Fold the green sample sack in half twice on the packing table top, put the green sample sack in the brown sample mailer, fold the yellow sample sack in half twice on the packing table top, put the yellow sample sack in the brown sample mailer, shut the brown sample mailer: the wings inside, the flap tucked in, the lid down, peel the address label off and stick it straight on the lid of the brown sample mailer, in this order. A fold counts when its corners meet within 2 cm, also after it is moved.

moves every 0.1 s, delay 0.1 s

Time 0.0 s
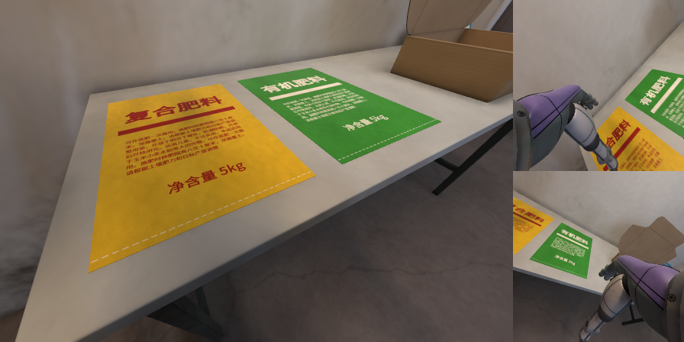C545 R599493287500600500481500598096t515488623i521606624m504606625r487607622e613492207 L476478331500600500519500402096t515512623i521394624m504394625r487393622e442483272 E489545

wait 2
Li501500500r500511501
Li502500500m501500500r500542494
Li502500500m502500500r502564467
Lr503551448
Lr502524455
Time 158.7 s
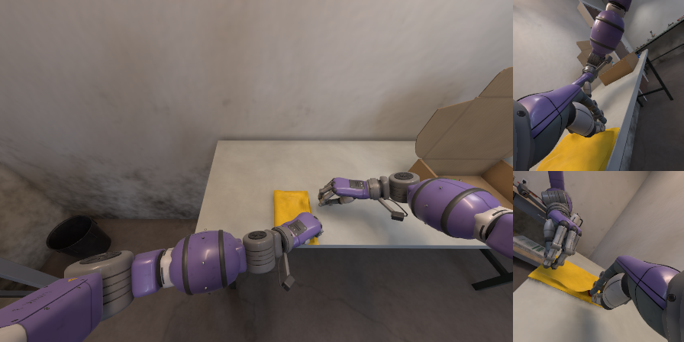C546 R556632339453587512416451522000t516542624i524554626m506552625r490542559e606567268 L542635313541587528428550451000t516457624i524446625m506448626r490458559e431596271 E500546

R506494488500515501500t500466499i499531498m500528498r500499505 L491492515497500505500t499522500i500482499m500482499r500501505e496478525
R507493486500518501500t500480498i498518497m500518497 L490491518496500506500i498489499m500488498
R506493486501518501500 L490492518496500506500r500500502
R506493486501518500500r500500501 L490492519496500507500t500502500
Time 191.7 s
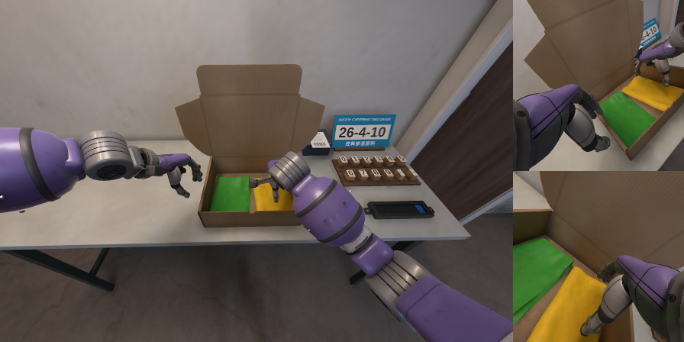C546 R514622350504600508494493600090t515494624i523599626m506599625r490540566e565598270 L453604334521598495475500403044t515482624i523424625m506423625r490460566e383537264 E500546

hold
hold
R500494499502500500500 L502501498500499499500t500495500i500504500m500504500
R499486498506499501500 L505501496500498498500
R498475497511499502500 L509502493499497496500i500504500m500504500
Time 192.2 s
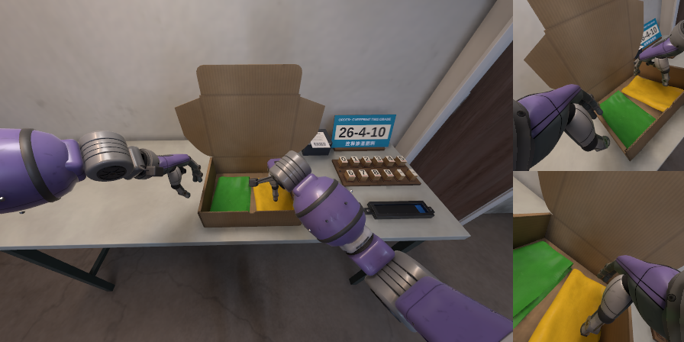C546 R514620350503599510494490599090t515494624i523599626m506599625r490540566e565598270 L454604333521598495476500403040t515480624i523426625m506425625r490460566e382537264 E500546

R498468497515498502500 L511503491499496494500t500496500i500504500m500504500
R497463497517498502500 L512504491499495494500t500499500i500499500m500501500
R497462496517498502500 L513504490499494494500t501494499i500502500m500502500r500500498
R497462496517498502500 L514504490499494493500t501500500i500499500m501500500r501500500
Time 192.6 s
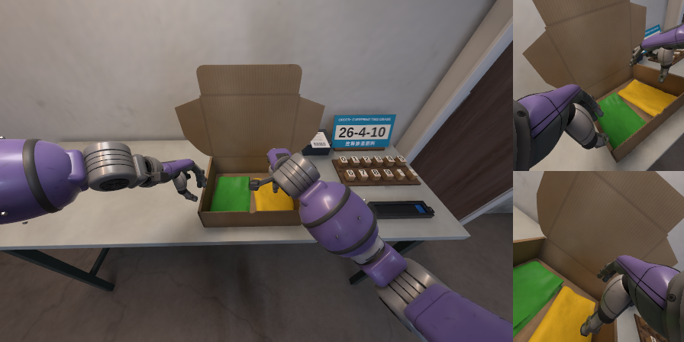C546 R512606349499595531492469595090t515494624i523599626m506599625r490540566e568599267 L459605330529596495482500402033t515476624i523428625m506429625r490460566e382539264 E500546

R497462497518498502500e509499495 L513504489499495493500t500496499i500502500m500502500r500500499
R497463497518498502500 L513504490499495494500t500502500r500500501
R497462497518498503500 L513504490499494494500t500499500i500500501m500501500
R495463501517498503500 L513505491499495494500t500495499i500502500m500502499r500500499
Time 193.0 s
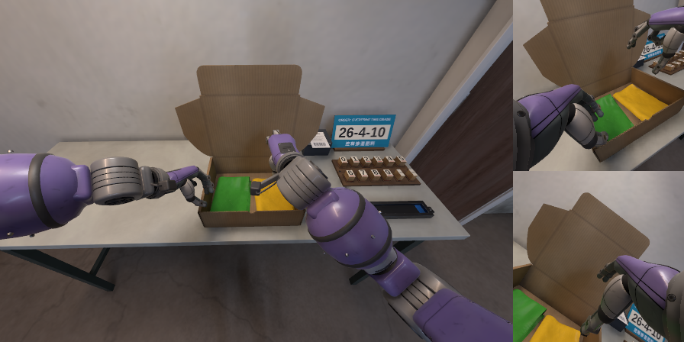C546 R511590349495583555491445583090t515494624i523599626m506599625r490540566e571599265 L465607326539592497490500400029t515474624i523430625m506431625r490460566e382542263 E500546

R493462506517498502500 L512504493500496495500t501490498i500504499m500504499r500500497
R489461513518499502500 L511505496500496496500t500502501i500501500m500500501r500500501
R486461519517500502500e487495515 L510505498500497497500m500498501r500500502
R484460523518500502500e485493519 L509505500500498497500r500500502
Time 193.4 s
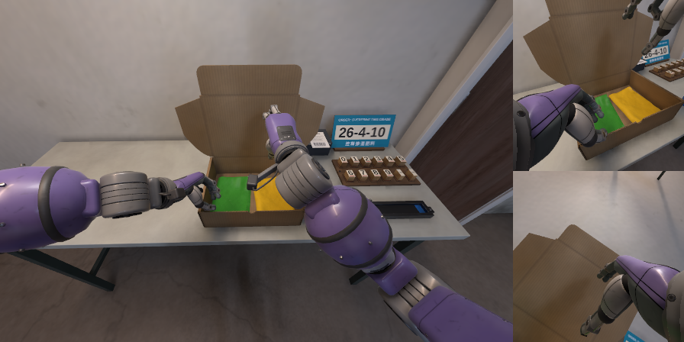C546 R507573353491566574492425566090t515494624i523599626m506599625r490540566e570599266 L470609323545589499497500400023t516470624i523432625m506432625r490460565e383546264 E500546

R484460523518500502500 L508506501500498497500
R484461524517500502500 L509507500499497497500
R485462525516500502500e482490519 L509506500500497498500t500501500
R488471529514499502500e491484522 L509508500500498498500
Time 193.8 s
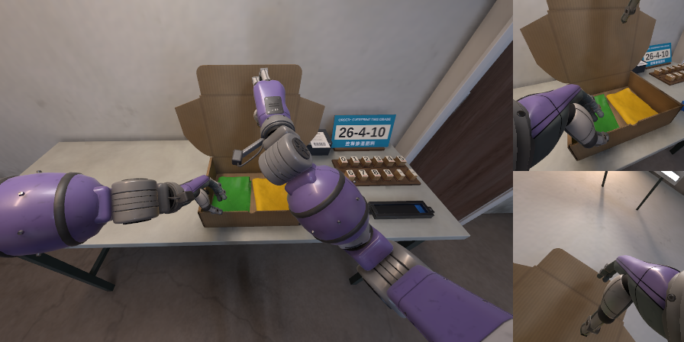C546 R500554364489546588494411545090t515494624i523599626m506599625r490540566e562595275 L474611323549587500501500400029t515475625i523431626m506430625r490460566e385549266 E500546

R492482532510499501500e495482521 L508509500
R496492530505500501500e495486515 L507509500
R498499522 L505507500
R500501512
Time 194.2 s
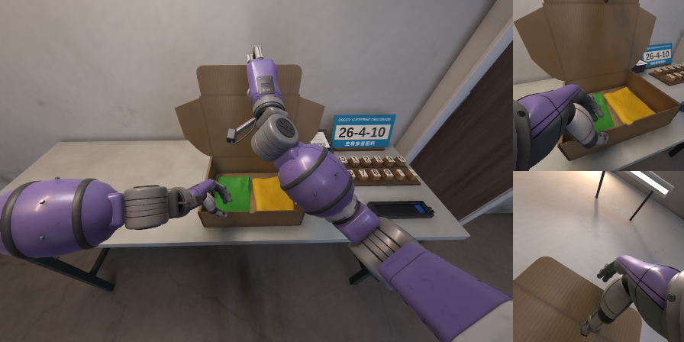C546 R497547377488535593496406534090t515494624i523599626m506599625r490540566e558589283 L478615323550587500502500400030t515475625i523431626m506430625r490460566e387553268 E500546

L500501500
hold
hold
R500501502 L502503500t500496500i500503500m500503500
R500501504 L505507500t500494500i500505500m500505500
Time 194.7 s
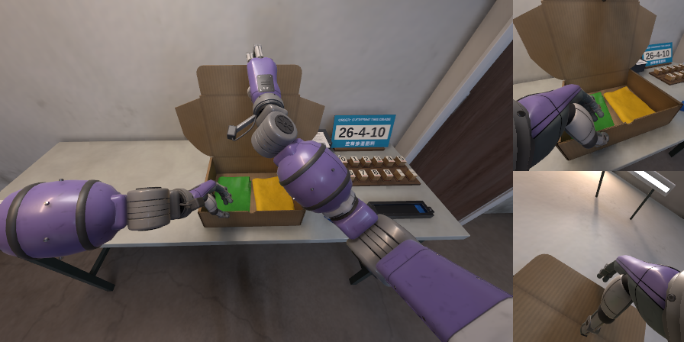C546 R497548379488535593496406534090t515494624i523599626m506599625r490540566e557588284 L478615323550587501502500400030t515475625i523431626m506430625r490460566e388553268 E500546

R500502507 L508513500i500505500m500505500
R500503509 L510516500500499500500t500495500i500506500m500505500e509511508
R500503509 L510516500t500495500i500506500m500505500e509510508
R500503508 L508513500t500495500i500506500m500505500
